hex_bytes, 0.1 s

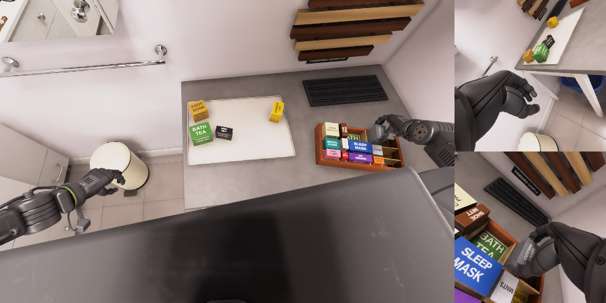R 559 631 359, 5 100 3, 15 -4 99, 52, tips 13 7 105, 20 71 105, 5 71 105, -8 36 47, -18 35 43. L -332 588 149, 4 99 9, -44 10 -89, 12, tips 13 -26 105, 20 -52 105, 6 -51 105, -9 -34 56, -18 -33 50. Base. Head -12 66. Camera 729, 0 91 41, 100 0 0

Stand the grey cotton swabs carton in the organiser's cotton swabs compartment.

7FC7FE8278008008008A5800800800800800800800800800800800800800800800800800800800800800D98800800800800800800800800800800800800800800800800800800800800
